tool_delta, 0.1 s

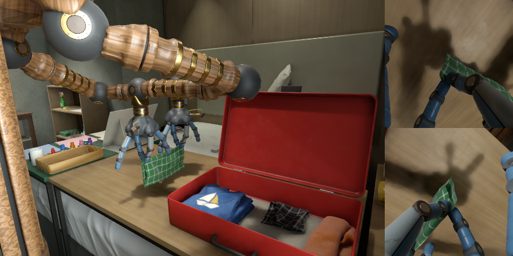R -208 343 954, 0 100 0, -66 0 75, 0, tips 0 -8 180, 118 0 176, 0 10 179, -115 0 177. L -72 344 1130, 0 100 0, 66 0 -75, 0, tips 0 8 180, 116 0 177, -1 -11 180, -115 0 177. Base. Camera 502, -1 23 97, 100 4 0

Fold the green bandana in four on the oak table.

R504508510t500516490i500500500m500477485 L496492509500500500501t500481489i500500500m501525485r500500500 B500500500
